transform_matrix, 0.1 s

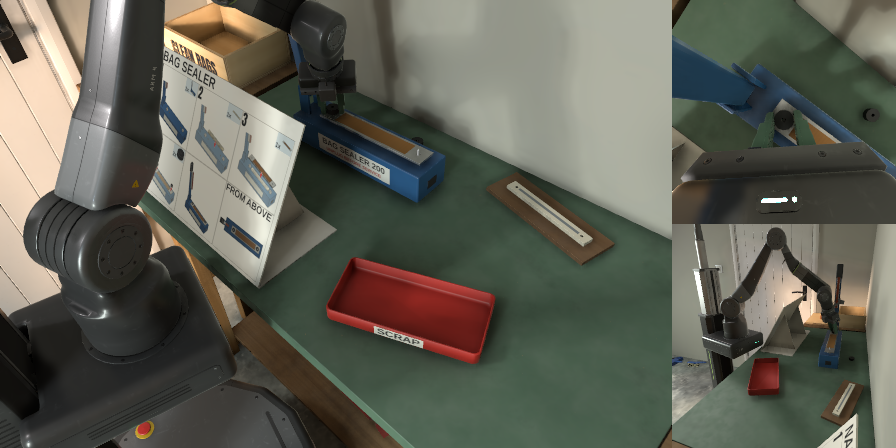R 572 286 99, 18 29 -94, 85 -52 0, 26. Base. Camera 144 -604 736, 29 64 -71, 87 -48 -7
matrix: 0.489 0.853 0.181 0.572 0.803 -0.521 0.288 0.286 0.340 0.005 -0.940 0.099; gripper: 0.026
base: 0.000 0.000 0.000

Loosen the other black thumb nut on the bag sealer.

matrix: 0.350 0.928 0.130 0.572 0.873 -0.373 0.312 0.286 0.339 0.004 -0.941 0.099; gripper: 0.017
